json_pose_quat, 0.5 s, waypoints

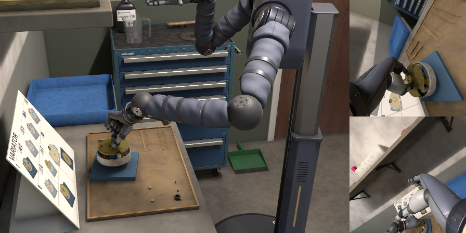R 426 53 1418, 21 97 -11, 96 -19 19, 96, tips 15 -12 123, 21 106 124, 4 106 125, -13 107 122, -28 104 102. L 560 340 1014, 46 18 -87, -36 93 0, 12, tips 15 -28 124, 15 -64 125, 7 -45 63, -10 -43 56, -22 -42 51. Camera 218 1548 1769, 10 -88 -47, -99 -11 0
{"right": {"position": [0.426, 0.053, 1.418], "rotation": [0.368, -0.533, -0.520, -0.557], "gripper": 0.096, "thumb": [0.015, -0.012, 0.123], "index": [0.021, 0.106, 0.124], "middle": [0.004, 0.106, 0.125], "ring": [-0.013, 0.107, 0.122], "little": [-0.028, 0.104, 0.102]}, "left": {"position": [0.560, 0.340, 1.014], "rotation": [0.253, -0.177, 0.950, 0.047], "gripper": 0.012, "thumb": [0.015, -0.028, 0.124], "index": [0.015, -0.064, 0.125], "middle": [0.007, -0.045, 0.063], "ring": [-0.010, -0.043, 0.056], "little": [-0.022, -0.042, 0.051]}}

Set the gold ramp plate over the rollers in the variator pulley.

{"left": {"position": [0.560, 0.340, 1.010], "gripper": 0.000, "thumb": [0.017, -0.048, 0.118], "index": [0.019, -0.044, 0.118], "middle": [0.007, -0.044, 0.063], "ring": [-0.010, -0.042, 0.056], "little": [-0.021, -0.041, 0.051]}}
